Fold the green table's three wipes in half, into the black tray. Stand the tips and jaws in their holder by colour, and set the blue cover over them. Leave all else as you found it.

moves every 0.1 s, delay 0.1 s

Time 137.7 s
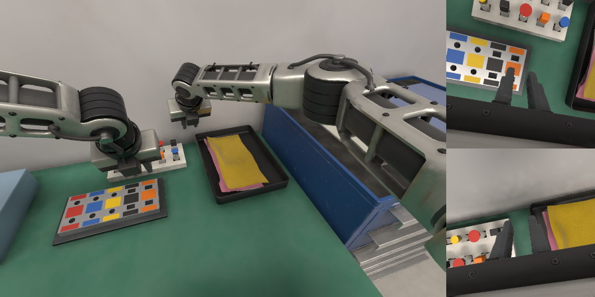C540 R471593388485586549596499529028e541535324 L448588333489591541596498529021e407505268 E480540

R487500496501500501500 L461499494502500503503
R488500497501500501500e490497499 L461500495
R489501497 L461500496502500501500e472511478
R490502498501500500500 L461501497e472514477
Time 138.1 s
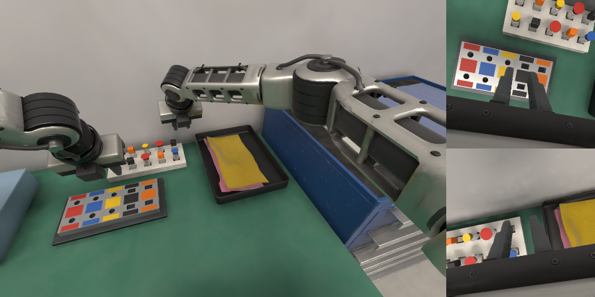C540 R466593386484585551596500529028e537534324 L431588331487589543596500529024e395507259 E480540

R490504497 L461502498501500500500e476514478
R491504498 L461502499502500501500e480511478
R492505498 L461501499502500501503e482512479
R492505498 L461502500502499501500e484512480
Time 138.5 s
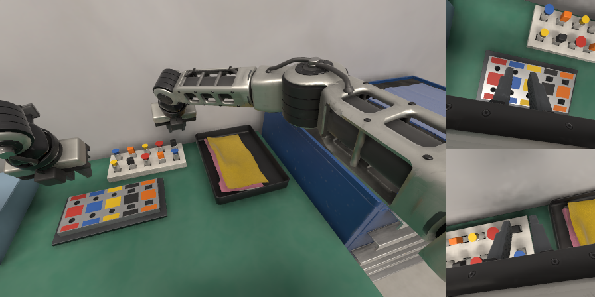C540 R462595385484585551596500529028e533536323 L414588330486588545596500529024e386513249 E480540

R492505498501500500500 L461503501502499500504e486514482
R493506498 L465503502501500500500e489512485
R496505499 L470503502501500501500
R498504500 L479503502501500501500
